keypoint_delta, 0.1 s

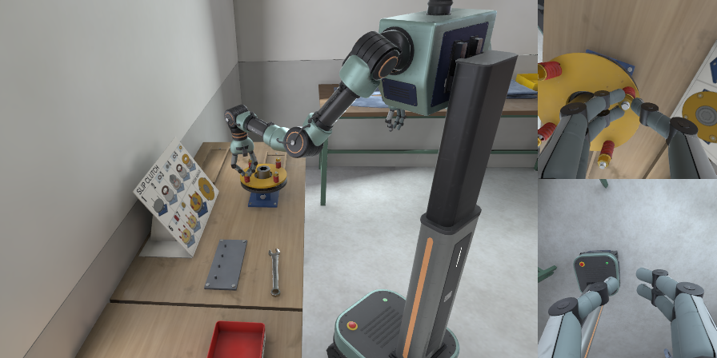R 538 659 1567, 0 100 0, 79 0 61, 22, tips 0 -20 145, 12 19 146, -12 19 147. L -121 702 1276, 7 100 0, -98 7 -18, 6, tips 0 12 145, 12 -11 147, -12 -11 146. Base. Camera 1699, -2 50 87, 100 4 0

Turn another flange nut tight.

R500500500503500502496500497t500500500i500499499m500500500 L501501499505499501492500499t500483492i500516493m500512495 B500500500
